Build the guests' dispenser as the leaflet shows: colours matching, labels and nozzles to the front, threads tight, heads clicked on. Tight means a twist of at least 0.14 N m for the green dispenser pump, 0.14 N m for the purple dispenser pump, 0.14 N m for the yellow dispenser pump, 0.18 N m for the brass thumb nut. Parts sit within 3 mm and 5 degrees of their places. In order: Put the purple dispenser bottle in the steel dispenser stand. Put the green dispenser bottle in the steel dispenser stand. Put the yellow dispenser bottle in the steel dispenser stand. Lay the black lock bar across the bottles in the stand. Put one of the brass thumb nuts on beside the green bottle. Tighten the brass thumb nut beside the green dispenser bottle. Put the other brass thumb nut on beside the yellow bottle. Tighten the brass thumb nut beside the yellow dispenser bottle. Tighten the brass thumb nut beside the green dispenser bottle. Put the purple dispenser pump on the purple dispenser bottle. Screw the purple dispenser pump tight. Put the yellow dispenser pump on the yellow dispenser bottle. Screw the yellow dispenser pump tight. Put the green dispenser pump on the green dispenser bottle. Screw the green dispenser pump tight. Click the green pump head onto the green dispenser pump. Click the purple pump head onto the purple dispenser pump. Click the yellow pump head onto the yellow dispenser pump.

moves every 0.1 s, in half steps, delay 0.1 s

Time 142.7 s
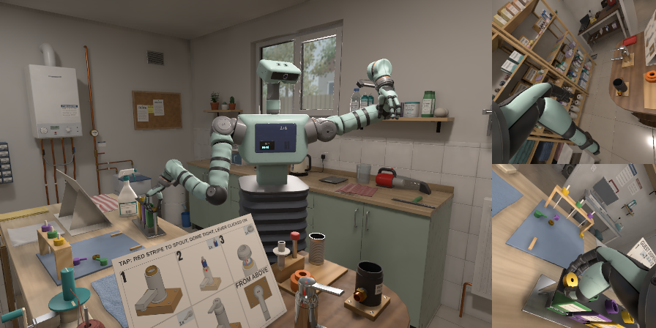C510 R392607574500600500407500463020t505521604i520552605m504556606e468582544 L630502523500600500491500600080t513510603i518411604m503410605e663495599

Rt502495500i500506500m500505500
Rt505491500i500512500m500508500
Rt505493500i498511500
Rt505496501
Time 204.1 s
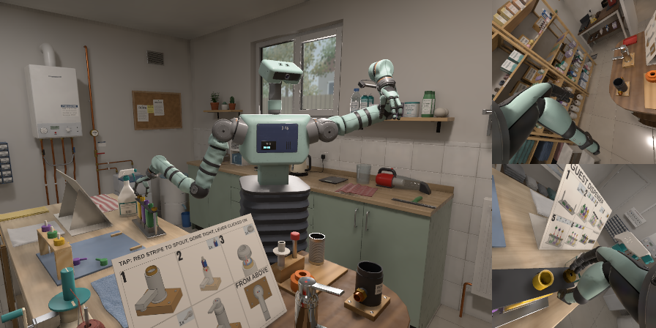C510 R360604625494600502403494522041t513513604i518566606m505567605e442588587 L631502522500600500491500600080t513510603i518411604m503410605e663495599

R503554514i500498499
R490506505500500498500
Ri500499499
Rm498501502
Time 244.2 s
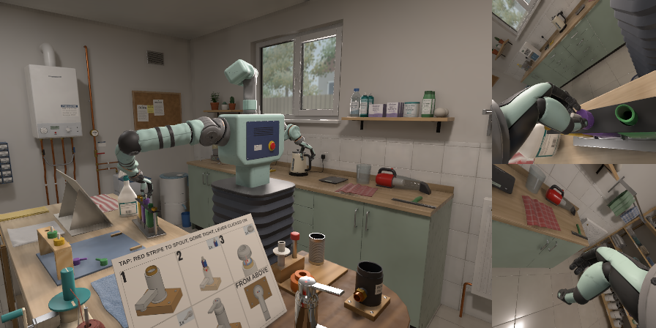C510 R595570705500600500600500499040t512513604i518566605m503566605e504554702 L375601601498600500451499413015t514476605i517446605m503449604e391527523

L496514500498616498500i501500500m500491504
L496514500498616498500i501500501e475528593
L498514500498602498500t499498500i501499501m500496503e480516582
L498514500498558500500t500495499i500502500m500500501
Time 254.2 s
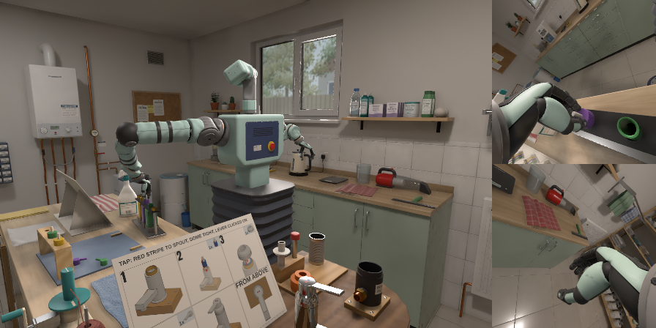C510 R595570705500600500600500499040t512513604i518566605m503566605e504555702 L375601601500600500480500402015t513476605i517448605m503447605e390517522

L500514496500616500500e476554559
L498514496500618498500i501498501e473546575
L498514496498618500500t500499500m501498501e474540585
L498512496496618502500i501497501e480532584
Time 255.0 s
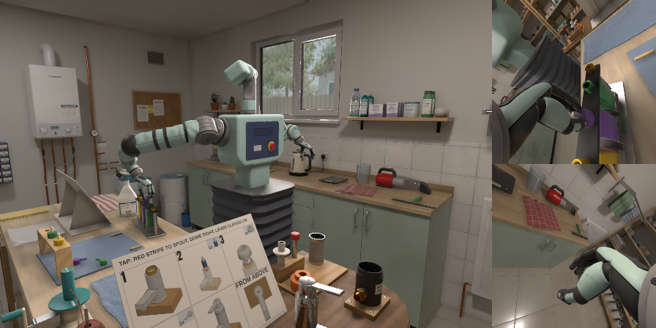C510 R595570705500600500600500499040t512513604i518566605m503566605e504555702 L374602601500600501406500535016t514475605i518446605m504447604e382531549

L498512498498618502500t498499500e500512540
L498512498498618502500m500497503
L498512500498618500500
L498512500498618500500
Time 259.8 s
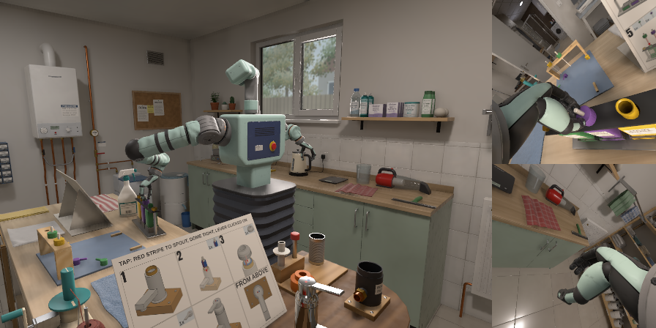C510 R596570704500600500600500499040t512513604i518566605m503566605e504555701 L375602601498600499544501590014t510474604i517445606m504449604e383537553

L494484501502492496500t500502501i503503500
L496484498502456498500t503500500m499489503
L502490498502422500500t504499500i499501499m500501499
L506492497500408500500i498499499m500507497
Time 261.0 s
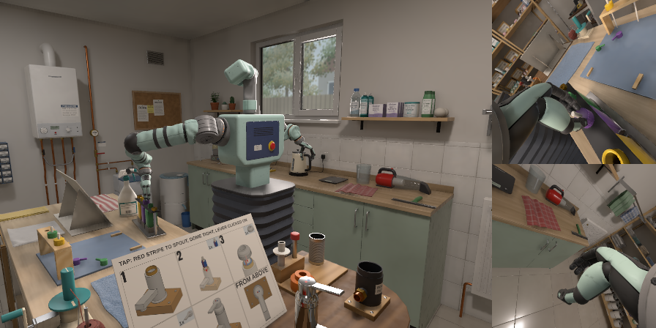C510 R595570705500600500600500499040t512513604i518566605m503566605e504554702 L374602601499600501459499591015t515475605i517445605m504448603e381530559

L494530499498582498500t496500500m500497503
L490504497500496498500t492500500i501502501m500495503
hold
Lt493500499m500494502
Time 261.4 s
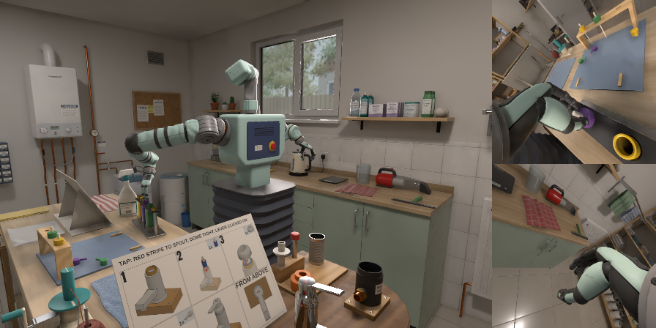C510 R595570705500600500600500499040t512513604i518566605m503566605e504555702 L374602601499600501478499597015t514475605i517446606m504448605e381531559

L498506500t498500500
Li501502499m500494503
Lt501500500
L500500498t502500500
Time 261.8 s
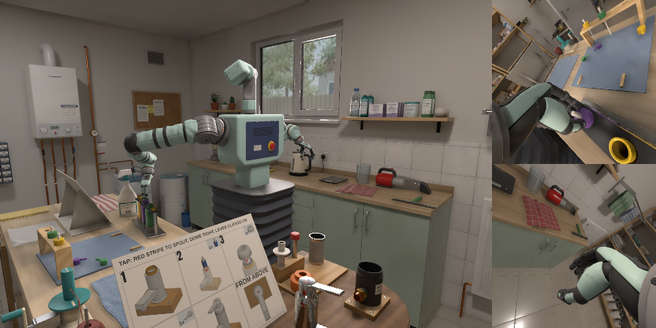C510 R595570705500600500600500499040t512513604i518566605m503566605e504555702 L373602601500600500477499597015t511475604i518445606m504448604e381530559

L502492498
L502490498500476500500m499494503
L502492496500440500500i499500500m500497501
L504494496502420500500m500502499
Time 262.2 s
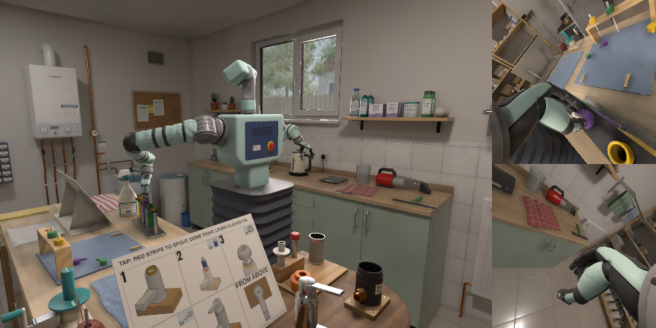C510 R594570705500600500600500499040t512513604i518566605m503566605e504555702 L373601601500600500463500593017t512475604i519447605m503442608e381529559

L504496496502416500500m500504498
L504496498500414500500m500504498
L502498498500416500500
L500512498502442500500
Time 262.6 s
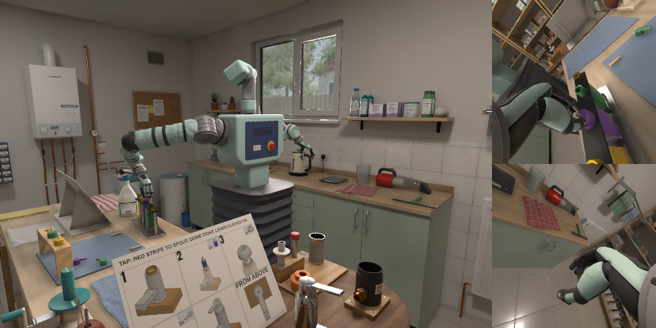C510 R594570705500600500600500499040t512513604i518566605m503566605e505555702 L374601601499600500414499551016t513475604i518447605m503446606e381527555

L500530498502478498500
L498532500500530500500
L496536500500580502500i500498501
L492538501500606500500
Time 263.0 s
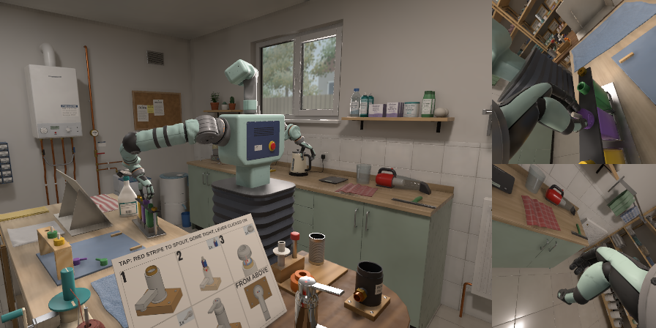C510 R596570704500600500600500499040t512513604i518566605m503566605e504554702 L374602601499600501414499551015t515476605i517448604m503449604e381529555

L490538501498614500500t495498500i501497502m500496502
L486504499500500498500t492498500m500495503
L488504497502476498500m500494504
Lt493499500i501500501m500495503
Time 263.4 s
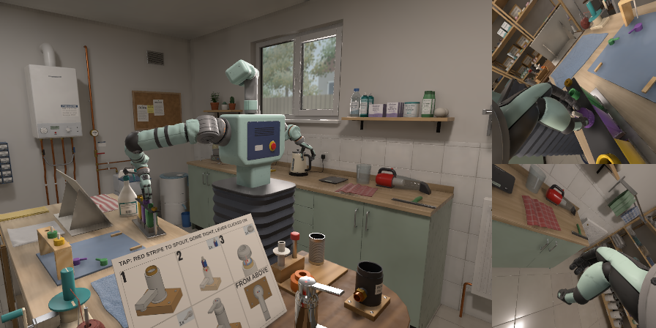C510 R595570705500600500600500499040t512513604i518566605m503566605e504555701 L373602601500600500435499576016t514475605i518445606m503447605e381529559

Lt499500500i501502500
hold
Lt502501500i500503500
L498502498
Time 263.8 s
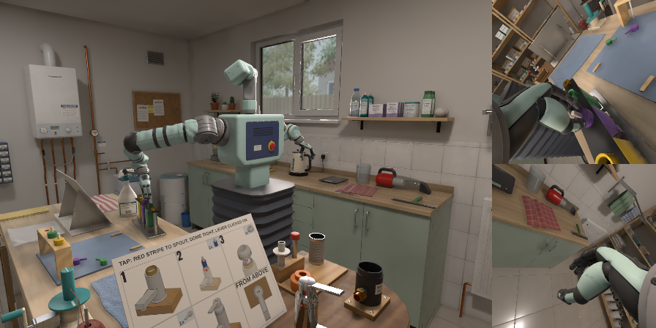C510 R595570705500600500600500499040t512513604i518566605m503566605e504555702 L374602601500600501440499580015t511475605i518445606m503448605e381529559

L500492496498502502500i500503499m500495503
L502488496498482502500m500495502
L504492496500450500500
L504494496500428500500i500499500m500502499
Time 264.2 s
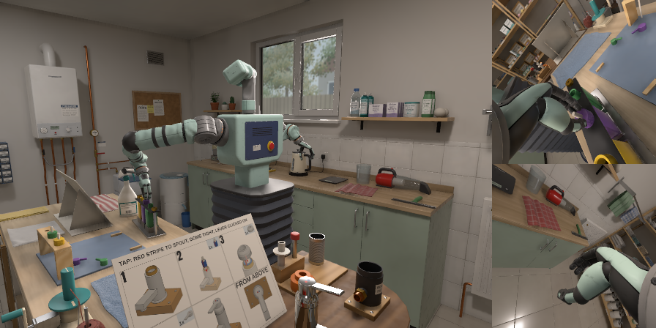C510 R594569705500600500600500499040t512513604i518566605m503566605e505555702 L373601601500600500426500568017t513475605i518448605m503443607e381528557

L506496497500424500500m500503498
L504506498500444500500m500503498
L500522498502476500500
L498522500502524500500
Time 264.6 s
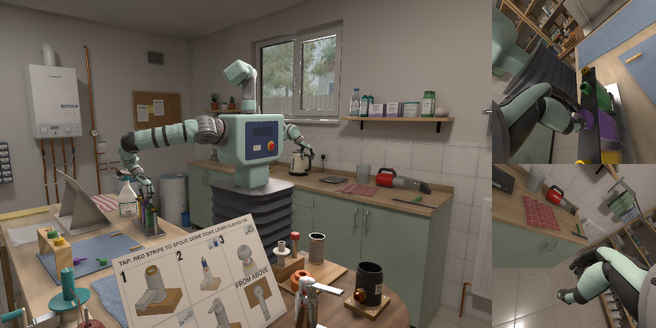C510 R594570704500600500600500499040t512513604i518566605m503566605e505555702 L374602600500600499406500533016t513475605i518447605m503446605e381528553

L498518500500576500500
L496516500498604500500i499500500m500500502
L496516500498612500500t496499500
L496516498498612500500t494499500m500497503
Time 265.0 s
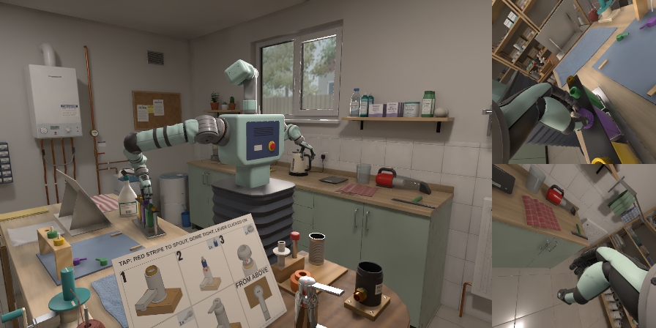C510 R595570705500600500600500499040t512513604i518566605m503566605e504555702 L374602601499600500447499585015t518475604i517445606m503450603e381530559

L498516498498612500500t492500500m500495504
L500506498498584500500t491500500m500493505
L502490498498538498500t489501500i501504499m500491505
L502486498500482498500t490501500m500490505
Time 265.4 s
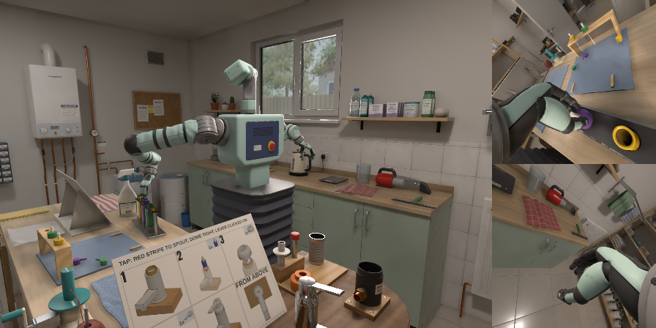C510 R595570705500600500600500499040t512513604i518566605m503566605e504555702 L374602601499600500500500600014t514474604i517445606m503451604e381531559

L502490498500428500500t498501500i500502500m500493503
L502494498500396502500t503500500i500499500m500499499
L504496498500388500500t504500500m500503498
L504496496502390500500t503500500m500504497
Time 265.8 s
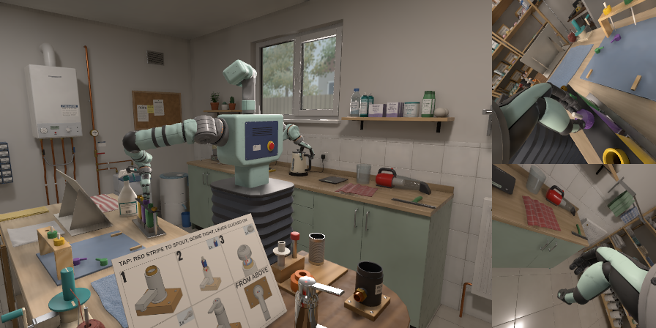C510 R594570705500600500600500499040t512513604i518566605m503566605e505555702 L373601601499600500445500584017t510475604i518447605m503443607e381528559

L502496496502390500500
L502508496502418500500t501500500
L500526498502464500500
L498530498500522500500
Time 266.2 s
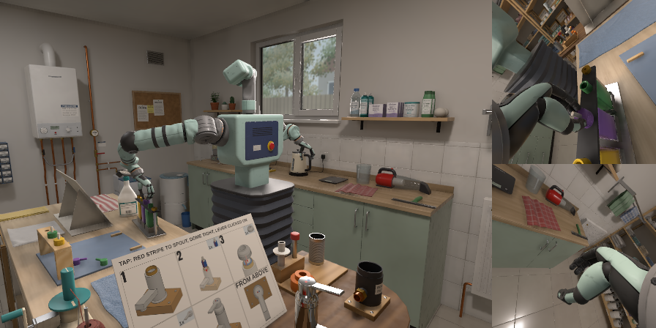C510 R594569704500600500600500499040t512513604i518566605m503566605e505555702 L374602601500600500405500530016t512475604i518447605m503446605e381528552

L496536500500578500500
L492538501500608500500i500499502m500498502
L492536499498616500500
L492534497496616498500t492500501m500495504
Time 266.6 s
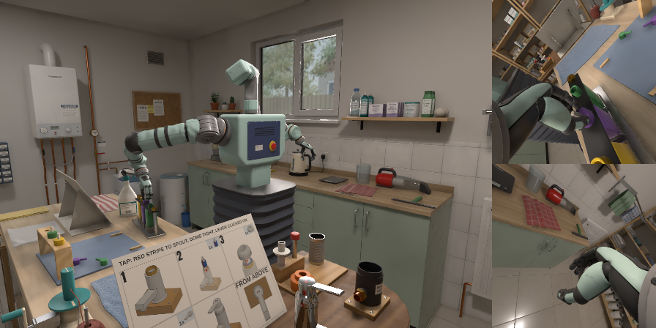C510 R596570705500600500600500499040t512513604i518566605m503566605e504555702 L374603601499600501436498577015t521475604i517444606m503451602e381530558

L492532499496616498500t491501501e505522512
L496530500498586498500t487502501i500506499m500491506
L498528500498540498500t484504502i500506499m500489508
Lt481506501i500507498m500487508
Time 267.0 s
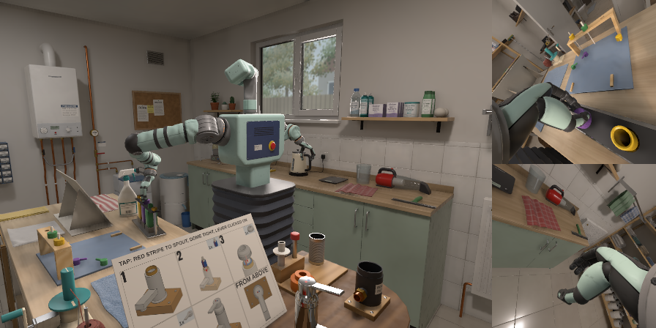C510 R595570704500600500600500499040t512513604i518566605m503566605e504554701 L373603601498600501500499600009t524471603i518443607m504455599e381531559

Lt479507501i500507498m500485509
Lt479508501m501482510
L500520498t480513502i500504498m501477510
L500508498500504500500t478514501m501475510
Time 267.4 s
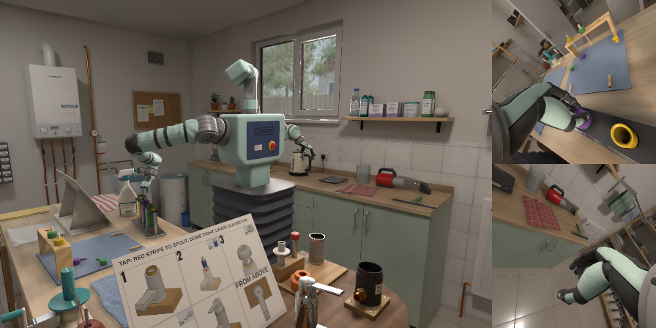C510 R595570705500600500600500499040t512513604i518566605m503566605e504554701 L373603601498600500501500600009t523471603i518443606m504455600e381531559

L498498498t476514500i499505498m501471510
L498486496498502498500t481506497i499506498m501470509
L502484496t503498500i499506498m501471507
L506494495t512494501i500499500m500485502
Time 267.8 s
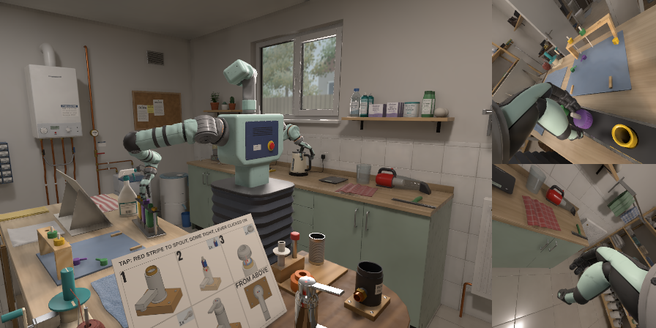C510 R594570705500600500600500499040t512513604i518566605m503566605e504554702 L373601601499600500501500600033t498484603i518447604m504431609e381529559

L506494495t514494501i500497501m499510498
Li500496501m499517497
Li500498501m499516496
Lm500509497
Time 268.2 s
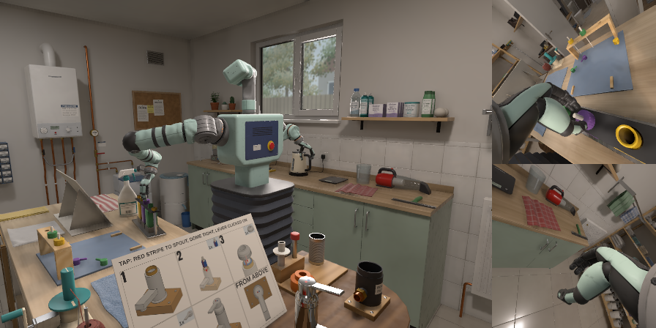C510 R594570705500600500600500499040t512513604i518566605m503566605e505554702 L374601601499600500502500600025t512479605i518444605m504437608e381528559

Lt501500500i500499500
L502496498500480498500i500501500
L504490498500448498500t501492498i500506499m500503499
L504488500500448498500t500498500i500502500m500503500
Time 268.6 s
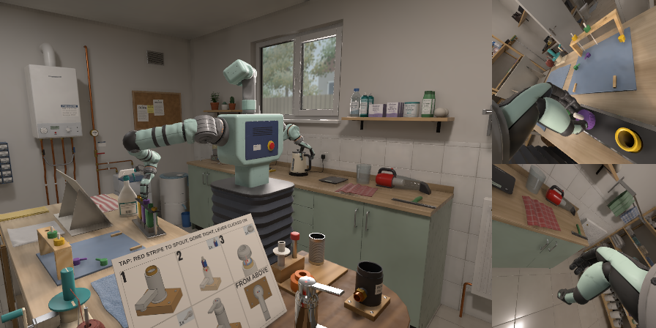C510 R594570705500600500600500499040t512513604i518566605m503566605e505554702 L374600601500600500490500600022t513478604i518444605m504443605e381528559

Lt500493498i500503499m500503499
L502496498502474500500t501485495i500509497m500505498
L502498498500446502500t500499500i500501500m500501500
L502498498500428500500t501494499i500504499m500502500
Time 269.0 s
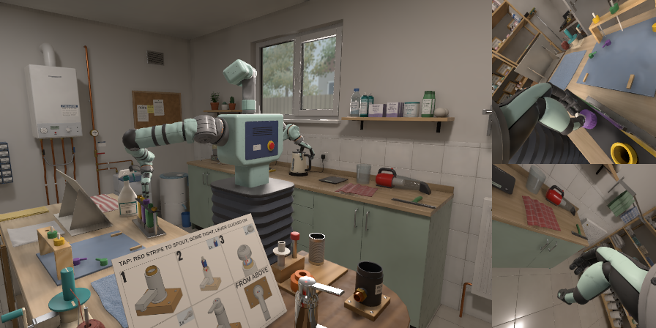C510 R594570705500600500600500499040t512513604i518566605m503566605e505554702 L374599601500600500461500592005t513468602i518451603m504447604e380526560

L502498498500424500500t500497499
L502510496500444500500t500496499m500502499
L500528498500476500500t500499500i500501500m500501500
L500530500502516500500t500502501i500499501
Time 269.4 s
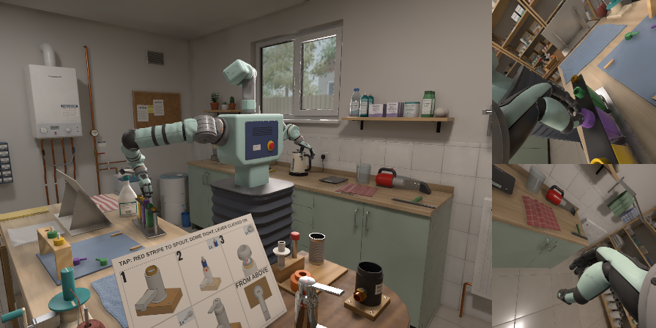C510 R594570705500600500600500499040t512513604i518566605m503566605e505554702 L374601601500600499423500564004t513467602i518452603m504449604e380526558

L502522498502554500500t500504501i500498501m500499501
L500526498500574500500t499505502i500497502
L498526500500580498500
L496526500500582498500t496505502i500496502
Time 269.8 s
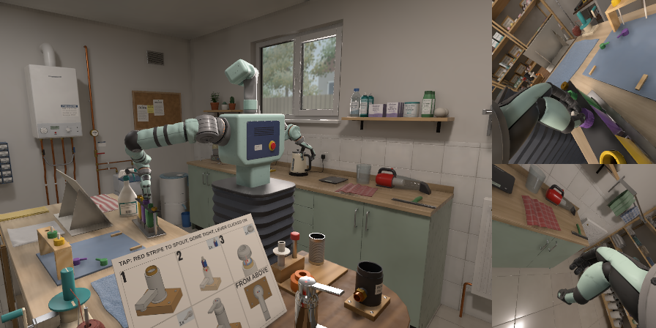C510 R596570705500600500600500499040t512513604i518566605m503566605e504554701 L374602601499600500454500589004t517468602i517452603m504451603e381528560

L494526501500580498500m500497502
L496526500500560498500t495505502
L496526500500528498500
Lt495506502i501497502
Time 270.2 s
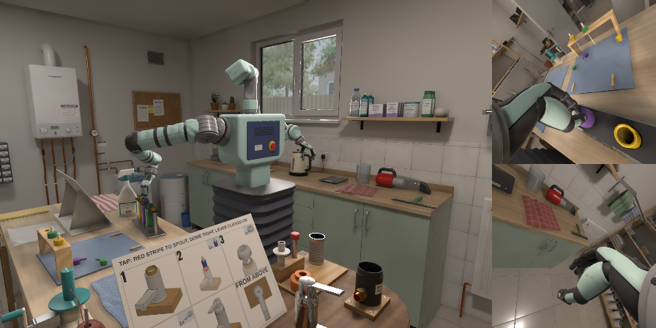C510 R595570704500600500600500499040t512513604i518566605m503566605e504554701 L374602601499600500500500600005t518468603i517451603m504450604e381529560

hold
hold
L496514498t494508502i501495502m500495502
L498498498t494512502i501490502m500491502
L500490498t495516501i501485501m500490501
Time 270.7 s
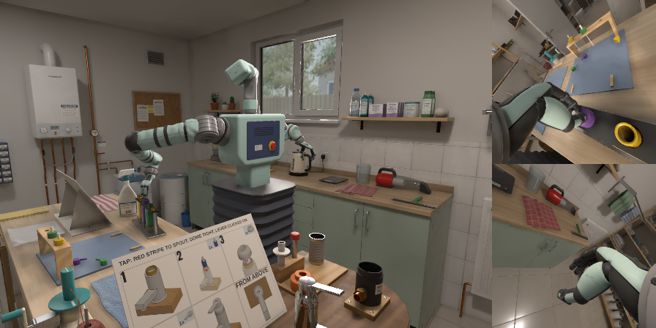C510 R595570705500600500600500499040t512513604i518566605m503566605e504554701 L374602601499600500501500600006t518469603i517451604m504450604e381529560

Lt498514500i500487500m500488500
Lt499509500i500492500
L506494497t500504500
hold
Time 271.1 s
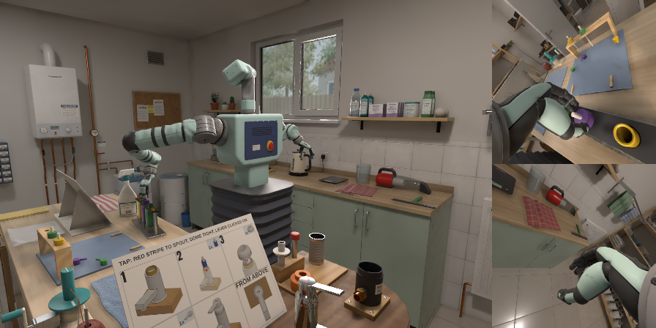C510 R594569705501600500600499499040t512513604i518566605m503566605e505554702 L373601601500600500502500600036t513485604i518436605m504437605e381528559

hold
L500504500
L502516500
L504520498
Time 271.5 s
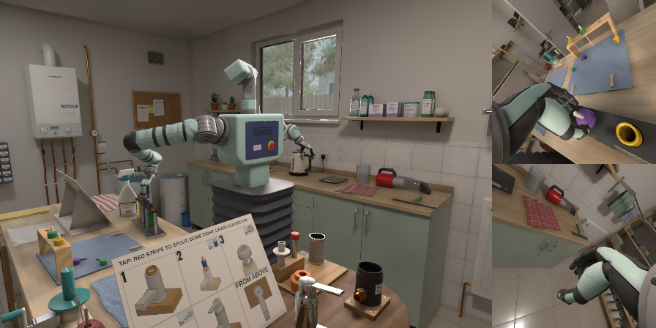C510 R595570705500600500600500499040t512513604i518566605m503566605e505554702 L374601601500600500502500600039t513486604i518435605m504435605e381528559

L506518497
L506510497
L504502498
hold
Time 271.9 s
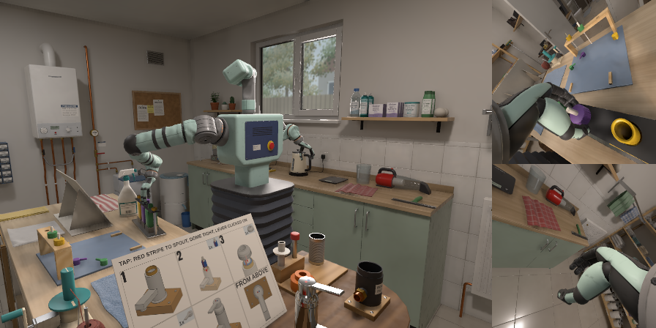C510 R594570705500600500600500499040t512513604i518566605m503566605e505554702 L375606601500600500502500600039t513486604i518435605m504435605e381531560

hold
Lt500499500i500501500
Lt500495500i500505500m500505500
hold
Lt500495500i500505500
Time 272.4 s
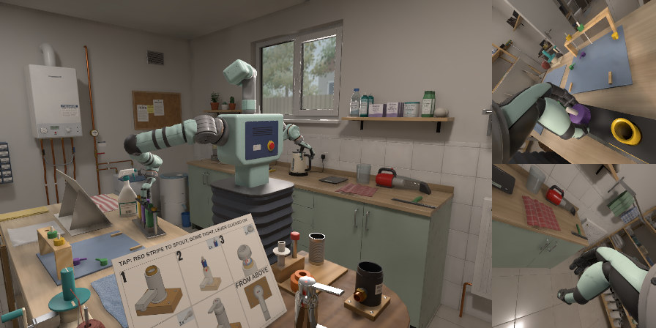C510 R594570705500600500600500499040t512513604i518566605m503566605e505554702 L375606601500600500502500600034t513484604i518438605m504437605e381531560

Lt500496500i500505500m500504500
Lt500499500i500505500m500504500
Lt500502500i500500499m500504500
Li500499500m500504500
Lm500504500
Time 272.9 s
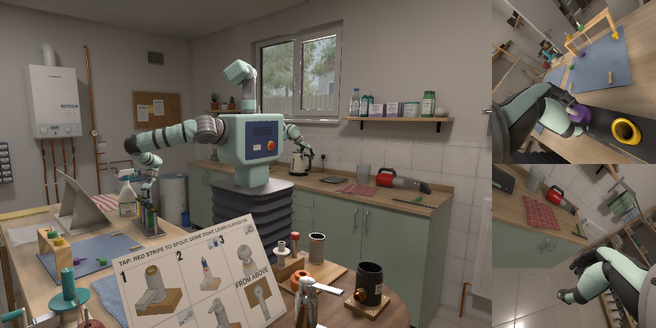C510 R594570705500600500600500499040t512513604i518566605m503566605e505554702 L375606601500600500502500600028t513483604i518441606m504443605e381531560

Lm500502500
Lt501490498i500506498m500502499
Lt501484497i499510498m500503499
Lm500504498
L502498498500514500500t501484497i499510498m500505498
L502498498500536500500t501482495i500512496m500507497
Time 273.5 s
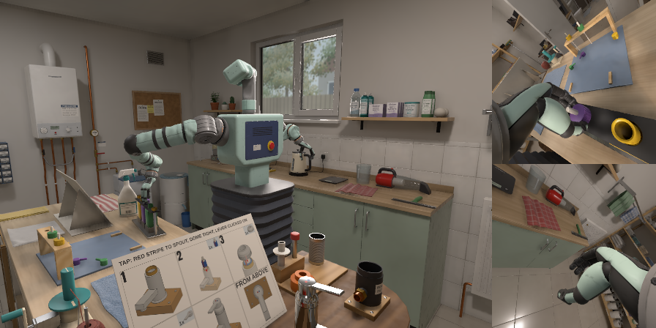C510 R594570705500600500600500499040t512513604i518566605m503566605e505554702 L375606601500600500506500600024t513480604i517442605m504445605e381531559

L502496498500548500500t501481494i500513496
L500496498502552500500t500479493i500514495
L500498498502552500500t498476492i500517495m501507497
L500498498500552502500t498474491i500519494m501507497
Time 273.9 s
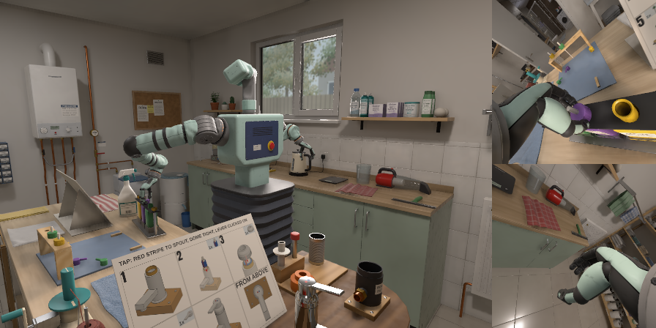C510 R594570705500600500600500499040t512513604i518566605m503566605e505554702 L375606601501600500539499592023t516480604i517441605m503446604e382533556

L498496498500538502500t497473490i500520493m501507497
L496496500500518500500
hold
hold
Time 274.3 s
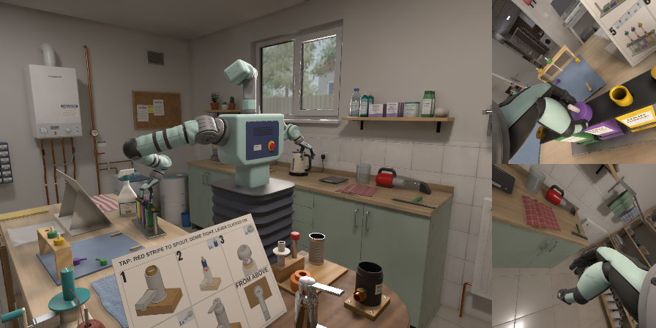C510 R595570705500600500600500499040t512513604i518566605m503566605e504554701 L375606600501600500558500581020t513478604i517441605m504448604e383535552

Lt500476491m500504498
Lt500488497i500509498m500502499
Lt501500500i500499500m500499500
Lt501501500
Lt500501500i500499500m500498500
Lt500501500i500498500m500498500
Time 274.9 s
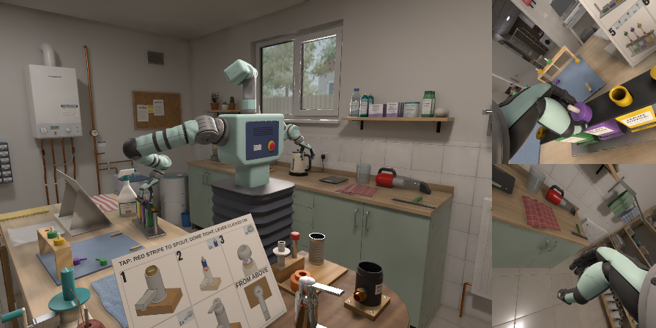C510 R595570705500600500600500499040t512513604i518566605m503566605e504554701 L375606601501600500558500581024t513480604i517440605m503447604e383535552

Lt500502500i500497500m500497500
Lt501507500i500493500m501489501
Lt501507500i500495500m501488501
Li500498500
